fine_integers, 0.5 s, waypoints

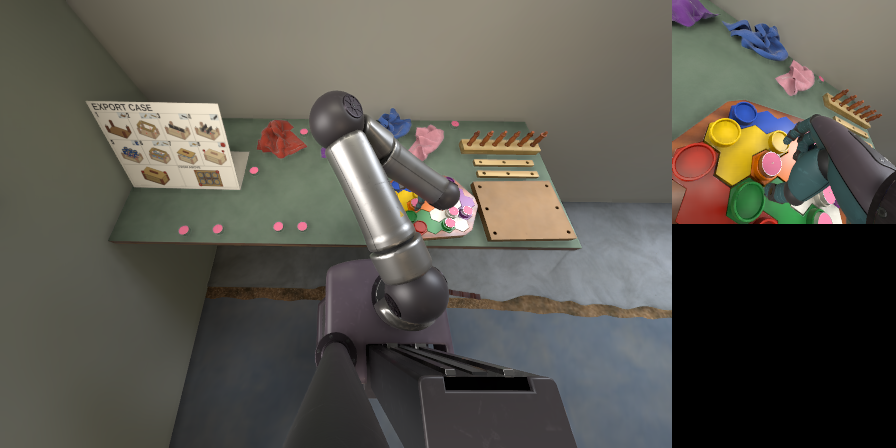R 424 -149 86, 0 0 -100, 95 -32 0, 42, tips 15 7 125, 14 86 126, 6 44 74, -10 40 66, -22 39 59. Base. Camera 2 154 797, 41 0 -91, 0 -100 0
42369,-14875,8574,25530,18298,-80,4222,1488,749,12466,1446,8579,12578,622,4363,7387,-991,4022,6592,-2155,3926,5931,0,0,0

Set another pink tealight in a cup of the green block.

39162,-5696,15905,28290,13767,-5,3022,1486,1519,12465,1446,7779,12578,623,4366,7318,-993,4021,6597,-2131,3937,5932,10,-1,3
